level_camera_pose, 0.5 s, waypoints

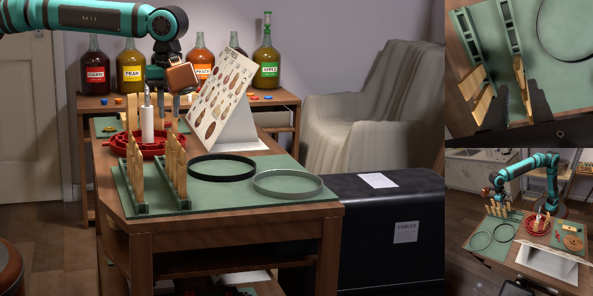R -131 402 1576, -1 100 0, 97 0 24, 26. Camera 594, 0 30 95, 100 -1 0
R467600644499600500597500524026

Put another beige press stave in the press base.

R468615643500600500597500526026
